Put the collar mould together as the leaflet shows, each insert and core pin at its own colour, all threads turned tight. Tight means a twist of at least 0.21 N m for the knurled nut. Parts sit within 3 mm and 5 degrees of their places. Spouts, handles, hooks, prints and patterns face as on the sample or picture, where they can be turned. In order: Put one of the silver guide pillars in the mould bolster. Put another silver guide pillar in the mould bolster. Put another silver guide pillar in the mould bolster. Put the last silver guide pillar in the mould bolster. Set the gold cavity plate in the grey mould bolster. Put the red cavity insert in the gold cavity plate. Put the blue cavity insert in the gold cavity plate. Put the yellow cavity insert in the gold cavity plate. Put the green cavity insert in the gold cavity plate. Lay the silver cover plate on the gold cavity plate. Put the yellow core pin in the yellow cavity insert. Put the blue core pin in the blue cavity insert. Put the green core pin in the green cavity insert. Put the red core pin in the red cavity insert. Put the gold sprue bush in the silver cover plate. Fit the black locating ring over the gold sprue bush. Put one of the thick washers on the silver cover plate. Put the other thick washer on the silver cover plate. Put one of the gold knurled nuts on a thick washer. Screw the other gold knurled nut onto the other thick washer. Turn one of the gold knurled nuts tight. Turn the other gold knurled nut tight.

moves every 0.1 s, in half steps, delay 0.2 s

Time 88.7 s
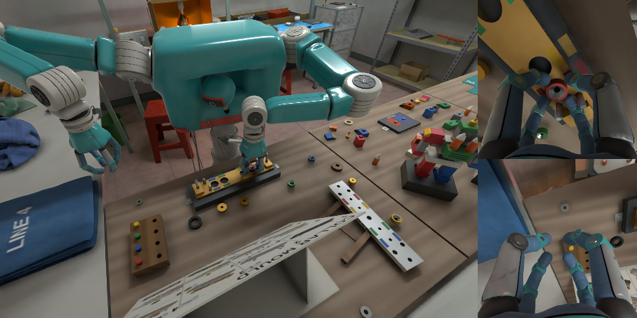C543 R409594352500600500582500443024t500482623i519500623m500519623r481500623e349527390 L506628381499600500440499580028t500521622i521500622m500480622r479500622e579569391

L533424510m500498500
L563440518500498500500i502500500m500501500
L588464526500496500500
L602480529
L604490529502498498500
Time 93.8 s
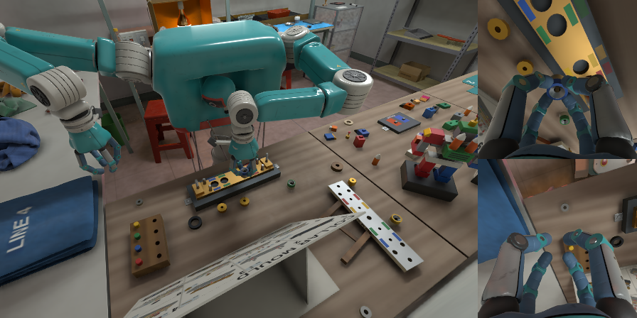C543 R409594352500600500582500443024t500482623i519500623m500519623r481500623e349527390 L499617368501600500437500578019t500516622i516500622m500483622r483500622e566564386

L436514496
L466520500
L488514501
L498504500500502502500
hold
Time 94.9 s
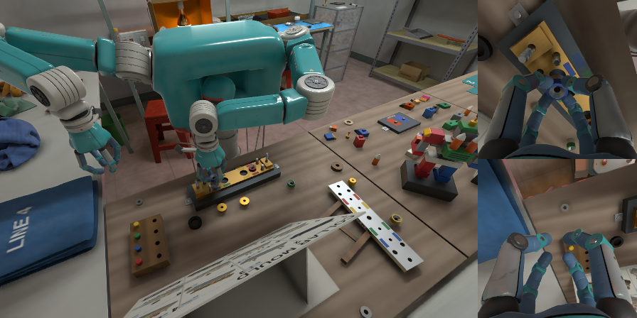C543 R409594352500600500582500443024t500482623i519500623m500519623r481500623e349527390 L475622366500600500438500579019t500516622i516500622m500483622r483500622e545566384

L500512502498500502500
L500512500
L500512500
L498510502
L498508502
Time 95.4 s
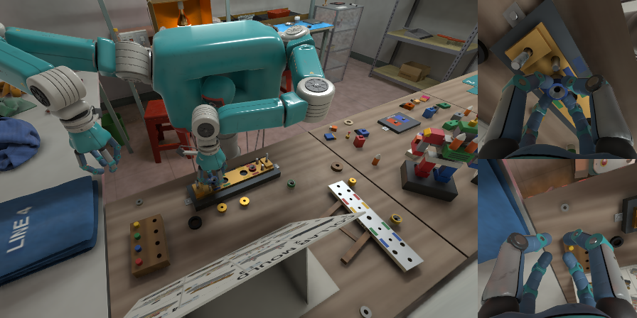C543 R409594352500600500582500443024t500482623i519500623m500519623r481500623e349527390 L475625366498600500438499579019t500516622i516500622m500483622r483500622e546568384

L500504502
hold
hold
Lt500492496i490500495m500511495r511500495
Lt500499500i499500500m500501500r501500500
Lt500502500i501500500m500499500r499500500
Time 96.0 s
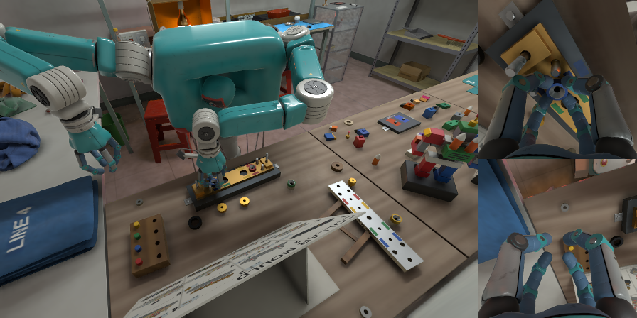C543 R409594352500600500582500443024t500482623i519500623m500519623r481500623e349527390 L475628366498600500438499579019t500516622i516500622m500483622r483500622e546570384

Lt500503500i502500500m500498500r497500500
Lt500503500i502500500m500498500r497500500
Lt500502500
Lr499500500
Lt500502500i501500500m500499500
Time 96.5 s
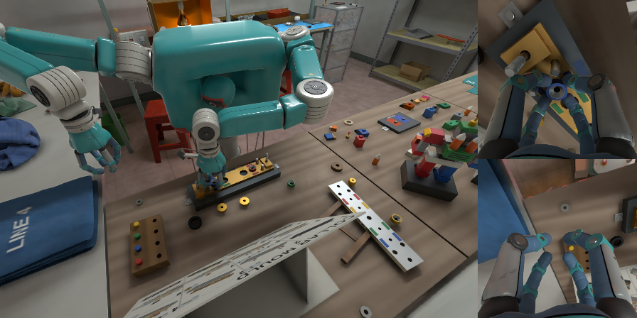C543 R409594352500600500582500443024t500482623i519500623m500519623r481500623e349527390 L475628366498600500438499579025t500519623i519500622m500480622r480500622e546570384

Lt500502500i502500500m500498500r499500500
Li503500501r498500501
Lt500502501
hold
Lt500501500
L500486500t500505500i505500500m500495500r493500500
L500468500r494500500
L510452499500498500500
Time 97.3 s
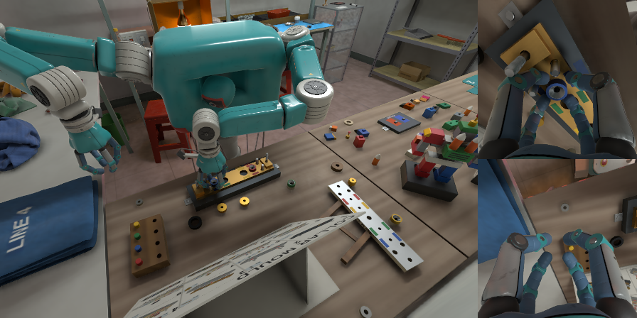C543 R409594352500600500582500443024t500482623i519500623m500519623r481500623e349527390 L475627366498600500438499579032t500523623i522500623m500478623r478500623e546570384

L528442494500496500500
L555450486500492500500
L583474481502488500500i501500500
L599492478502488500500
L601500475500488498500
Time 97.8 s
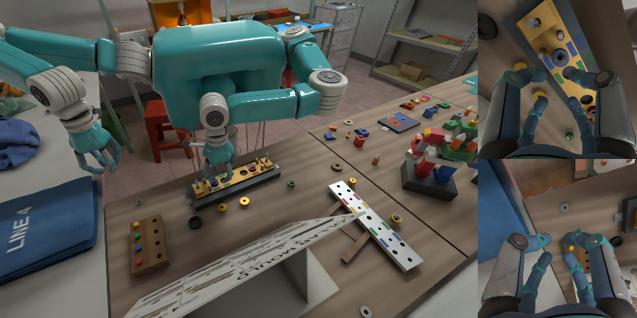C543 R409594352500600500582500443024t500482623i519500623m500519623r481500623e349527390 L484616364498600499435499576041t500528623i527500623m500473623r472500623e552563384

L601502475500488498500
L601504475500488500500
L603504475500488500500
L603504475500488498500
L599504476500486498500
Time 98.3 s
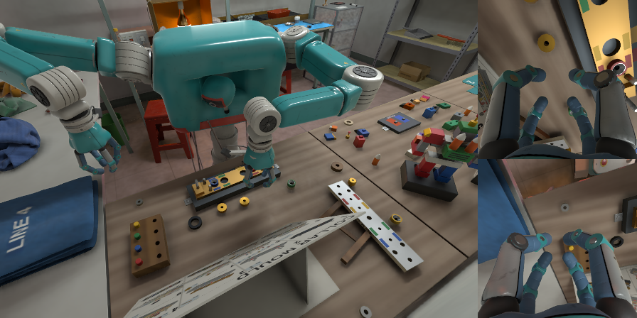C543 R409594352500600500582500443024t500482623i519500623m500519623r481500623e349527390 L512616357498600500426499568041t500528623i528500623m500473623r472500623e575563389

L599504476500486500500
L601504475500488500500
L603504475500488500500
L601502475500488498500
L601502475500488498500
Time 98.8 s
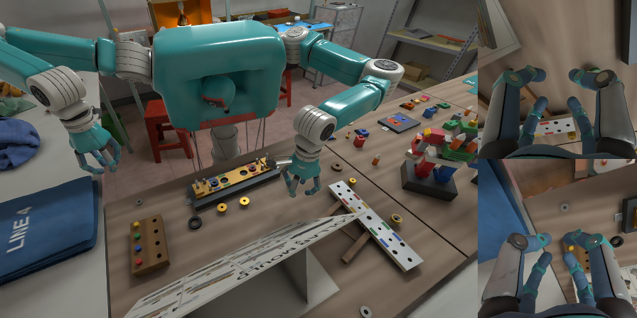C543 R409594352500600500582500443024t500482623i519500623m500519623r481500623e349527390 L541618350499600500419499558041t500528623i528500623m500473623r472500623e593563398

L601504475500486500500
L601504475500486500500
L601504475500488498500
L600504473500488498500
L600504473500488500500
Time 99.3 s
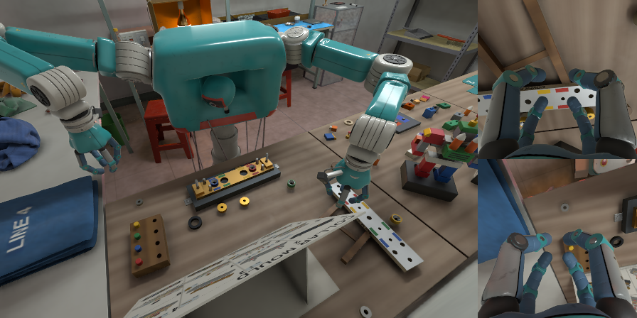C543 R409594352500600500582500443024t500482623i519500623m500519623r481500623e349527390 L569620343499600500412499547041t500528623i528500623m500473623r472500623e603562406

L601506475500488500500
L599508478500488498500
L591512478500488498500
L571518481500490498500
L541522489
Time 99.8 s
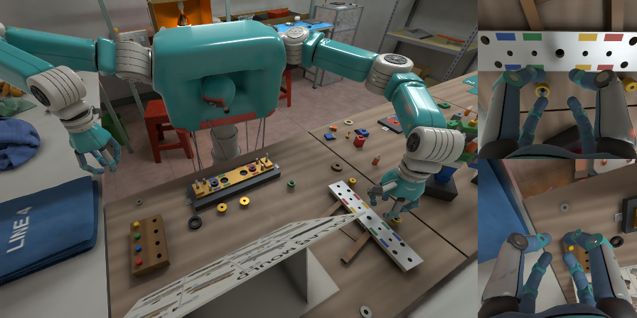C543 R409594352500600500582500443024t500482623i519500623m500519623r481500623e349527390 L597622336500600501407499537041t500528623i528500623m500473623r472500623e604563408

L518518497
L506508500
hold
hold
L498496502
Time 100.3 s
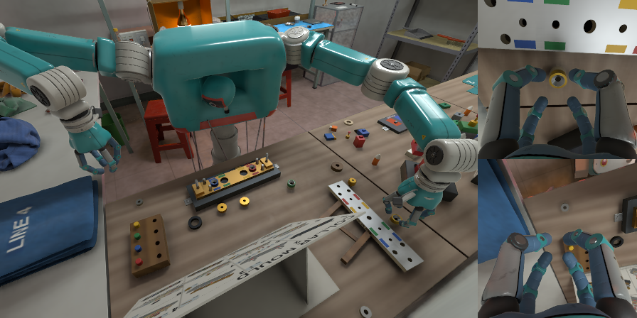C543 R409594352500600500582500443024t500482623i519500623m500519623r481500623e349527390 L605627333500600501406500534041t500528623i528500623m500473623r472500623e601565405

hold
hold
L500512504498500500500
L500526506496500500500
L500526504
L498518502
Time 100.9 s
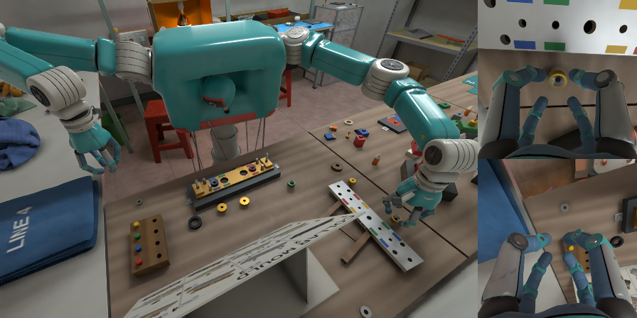C543 R409594352500600500582500443024t500482623i519500623m500519623r481500623e349527390 L605627333500600500406500534041t500528623i528500623m500473623r472500623e602566406

L498508500
hold
hold
hold
hold
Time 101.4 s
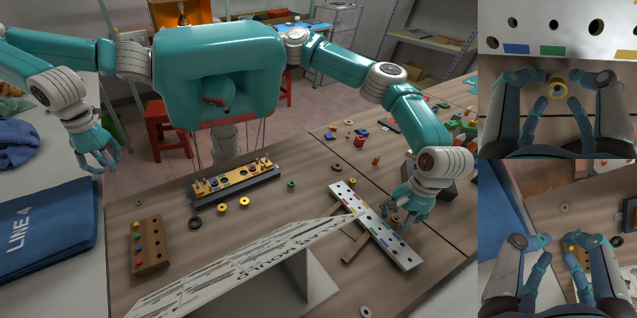C543 R409594352500600500582500443024t500482623i519500623m500519623r481500623e349527390 L605633334500600499406500534041t500528623i528500623m500473623r472500623e602568406

Lt500495500i496500500m500503501r504500500
Lt500487500i488500500m500511501r511500500
Li488500500m500511500r511500500
Lt500494500i495500500m500506500r508500500
Li495500500m500505500r505500500
Lt500495498i494500497m500507497r505500498
Lt500488494i484500492m500516492r513500493
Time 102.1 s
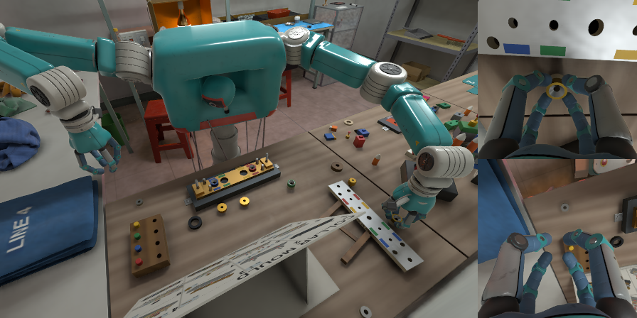C543 R409594352500600500582500443024t500482623i519500623m500519623r481500623e349527390 L605633334500600499406500534023t500517624i519500624m500481624r482500623e602568406

Lt500486493i482500490m500519490r516500491
L498494502
L496478502
L490460505
L465448516500498500500
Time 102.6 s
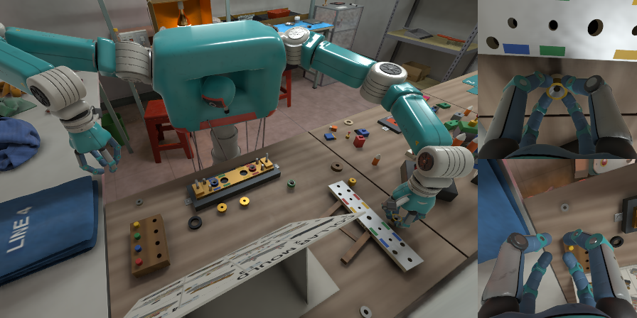C543 R409594352500600500582500443024t500482623i519500623m500519623r481500623e349527390 L605632334500600499406500534020t500516623i517500623m500482623r483500622e602568406

L438448528t500487493i483500491m500519490r516500491
L418458535t500485492i480500489m500521488r518500490
L408472538t500484491i478500487m500523486r520500488
L404484540t500483490i477500486m500524485r521500487
L403490542i477500487m500524486
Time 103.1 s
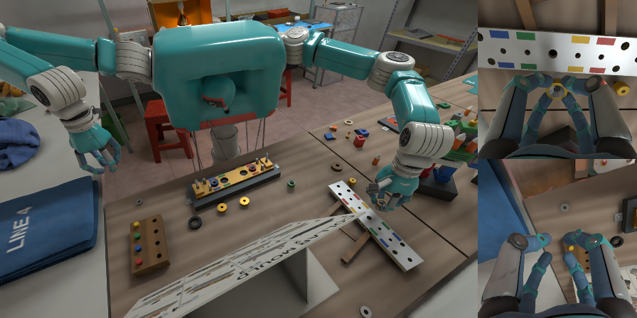C543 R409594352500600500582500443024t500482623i519500623m500519623r481500623e349527390 L590621340500600499406501533019t500515623i517500623m500483623r484500622e607562410

L403492542502498500500r521500488
L403492542
L403492542
L403494542
L404494540500498502500
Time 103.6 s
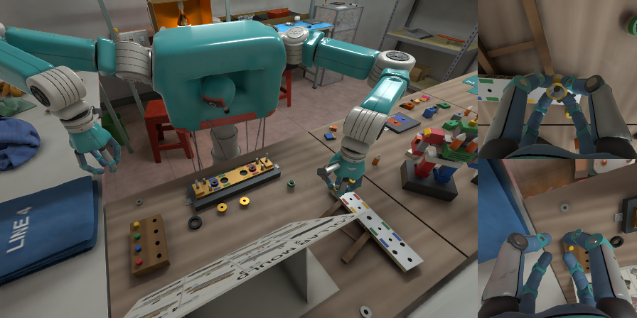C543 R409594352500600500582500443024t500482623i519500623m500519623r481500623e349527390 L563619351501600499405501532019t500515623i516500623m500483623r484500622e606562410

L404492540
L403492542
L403494542
L404494540502498500500
L404492540
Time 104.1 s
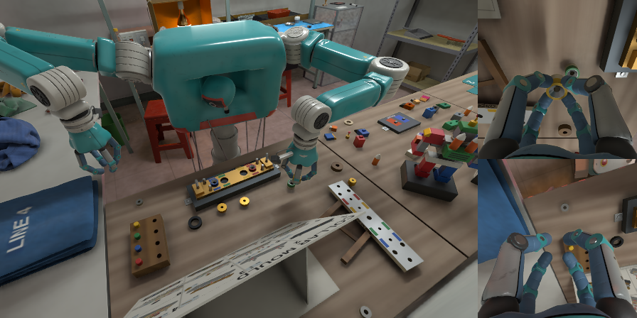C543 R409594352500600500582500443024t500482623i519500623m500519623r481500623e349527390 L539618361500600499405500531019t500515623i516500623m500483623r484500622e599563402

L403494542
L404496540
L408500538
L418506535
L445514524
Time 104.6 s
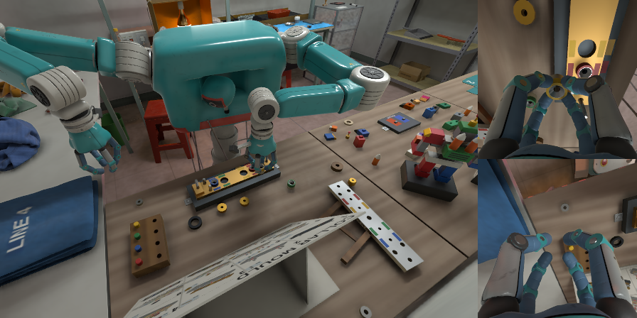C543 R409594352500600500582500443024t500482623i519500623m500519623r481500623e349527390 L510618373500600500405500531019t500515623i516500623m500483623r484500622e582565391

L473520514
L490514507
L496502502
hold
hold
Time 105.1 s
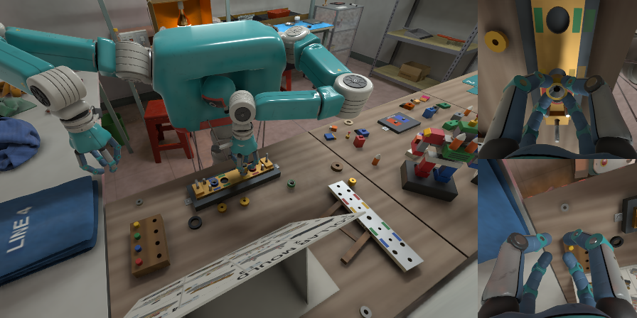C543 R409594352500600500582500443024t500482623i519500623m500519623r481500623e349527390 L499622377500600500405500531019t500515623i516500623m500483623r484500622e570568388

L498504502496498502500
L496512502494498502500
L498516502496500502500
L500516500
L500516500
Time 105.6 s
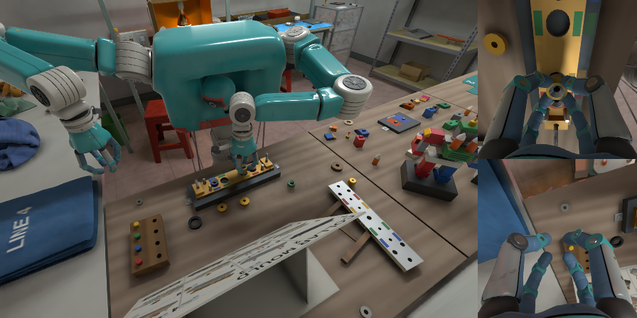C543 R409594352500600500582500443024t500482623i519500623m500519623r481500623e349527390 L498624377499600498405500530019t500515623i516500623m500483623r484500622e571569388

L500514502
L500506502
hold
hold
Lt500491496i488500494m500513494r511500495
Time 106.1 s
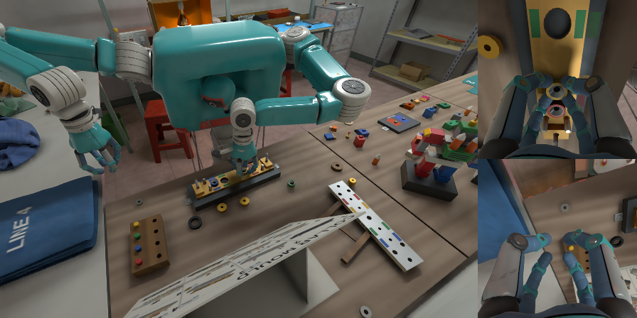C543 R409594352500600500582500443024t500482623i519500623m500519623r481500623e349527390 L499627377498600497405499530019t500515623i516500623m500483623r484500622e571571388

Lt500499500i499500500m500501500r501500500
Lt500501500i501500500m500499500r499500500
Lt500503500i502500500m500498500r498500500
Lt500503499i503500499m500497499r497500499
Lt500509500i508500500m500492500r492500500
Lt500509500i509500500m500492500r490500500
Li507500500r493500501
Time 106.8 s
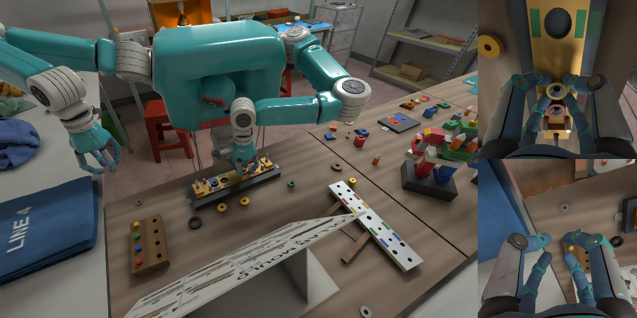C543 R409594352500600500582500443024t500482623i519500623m500519623r481500623e349527390 L499627377498600498405499530025t500519623i519500623m500480623r481500622e571571388

hold
Li501500500
L500488500
L500468500
L516452497e514480501
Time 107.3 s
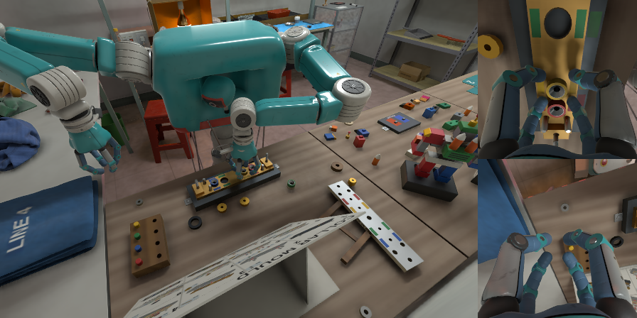C543 R409594352500600500582500443024t500482623i519500623m500519623r481500623e349527390 L499628377498600498405499530042t500527623i528500623m500472623r473500623e571571388

L546448491502502498500e543478511
L575456483
L593472478502502500500
L601490477502502500500
L603502477502502498500
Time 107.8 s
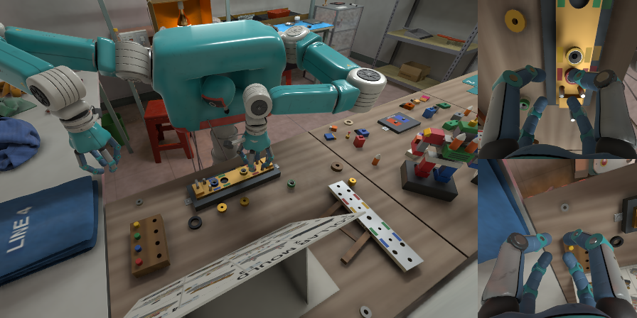C543 R409594352500600500582500443024t500482623i519500623m500519623r481500623e349527390 L511616374499600498405500531042t500528623i528500623m500472623r473500623e579566391

L595518478502502498500
L581536481502502500500
L557544486
L528542494
L506530500
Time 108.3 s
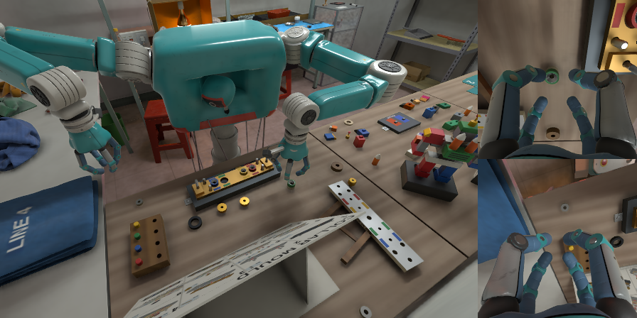C543 R409594352500600500582500443024t500482623i519500623m500519623r481500623e349527390 L534620369499600500405499533042t500528623i528500623m500472623r473500623e599566403

hold
hold
hold
hold
L500512502498500498500
L500528502
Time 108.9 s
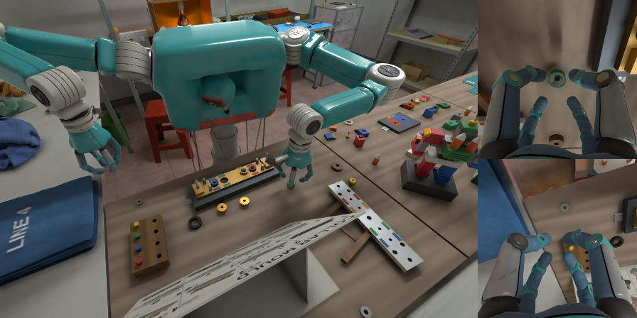C543 R409594352500600500582500443024t500482623i519500623m500519623r481500623e349527390 L538627368500600500405500533042t500528623i528500623m500472623r473500623e600569405

L498528502
L500518502
L500508502
hold
hold
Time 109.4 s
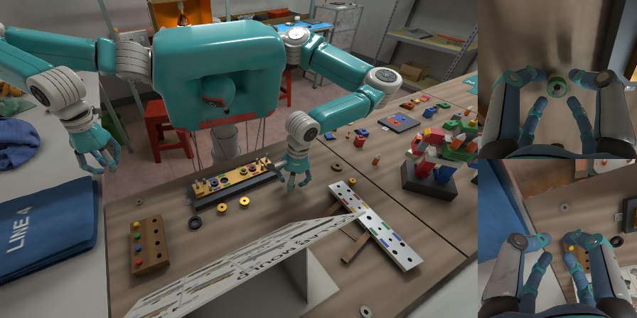C543 R409594352500600500582500443024t500482623i519500623m500519623r481500623e349527390 L538633368501600499405501533042t500528623i528500623m500472623r473500623e600572405

Lt500496500i496500500m500504500r504500500
Lt500488500i489500500m500512500r512500500
Lt500488500i489500500m500512500r512500500
Lt500498499i497500499m500504499r503500499
Lt500493497i489500496m500511495r511500495
Lt500487493i482500491m500519490r518500490
L498496502t500483491i477500487m500523487r523500487
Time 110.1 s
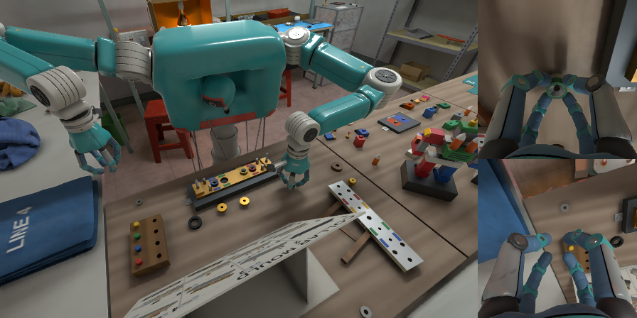C543 R409594352500600500582500443024t500482623i519500623m500519623r481500623e349527390 L538633368500600499405501533024t500518623i519500623m500481624r482500623e600572405

L496480500t500485492
L488462501
L462452502i479500488
L432452504r521500488
L412460504
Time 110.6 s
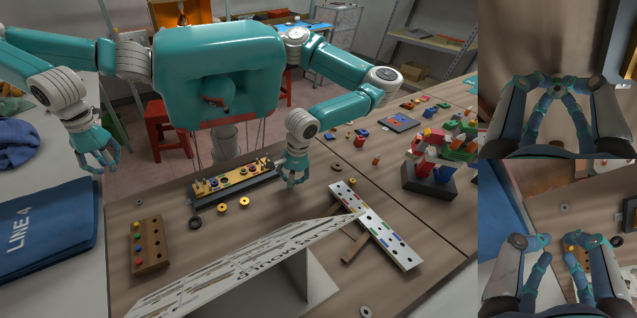C543 R409594352500600500582500443024t500482623i519500623m500519623r481500623e349527390 L537631368500600499405501533020t500516622i517500622m500483622r484500622e599570404

L404470502
L400478504
L400484504
L400486504
L400488504
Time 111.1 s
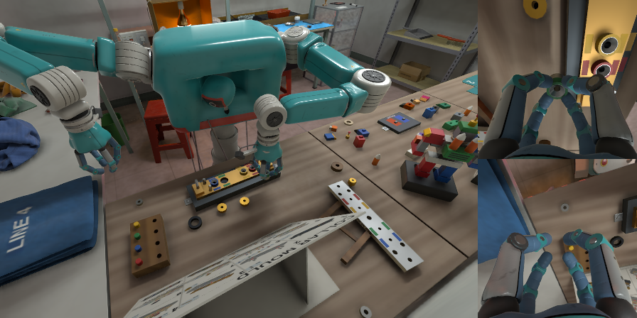C543 R409594352500600500582500443024t500482623i519500623m500519623r481500623e349527390 L513620369500600499405501533020t500516622i517500622m500483622r484500622e582568392

L404494504500502502500
L414500504
L442508502500500500500
L470516502
L488512501
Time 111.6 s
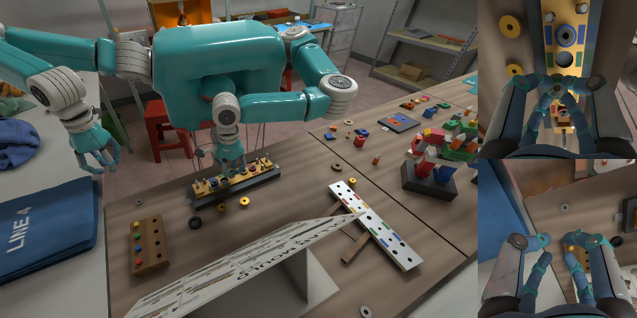C543 R409594352500600500582500443024t500482623i519500623m500519623r481500623e349527390 L487619369500600500406500533020t500516622i517500622m500483622r484500622e558567385

hold
hold
hold
L500502502498500502500
L500508502498500504500
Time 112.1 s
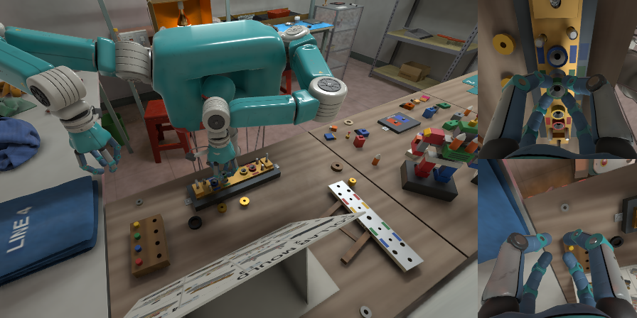C543 R409594352500600500582500443024t500482623i519500623m500519623r481500623e349527390 L483622369500600500406500533020t500516622i517500622m500483622r484500622e553568384

L500512502
L500512502
L498512502
L498512502
L500510502
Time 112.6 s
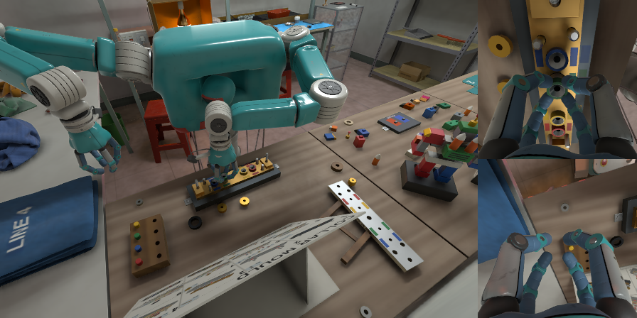C543 R409594352500600500582500443024t500482623i519500623m500519623r481500623e349527390 L483625370498600499406499533020t500516622i517500622m500483622r484500622e554570385

L500508500
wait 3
L500500502t500492496i489500495m500511495r511500495
Lt500499500i499500500m500501500r501500500
Lt500502500i501500500m500499500r499500500
Lt500503500i502500500m500498500r497500500
Lt500504500i503500500m500497500r497500500
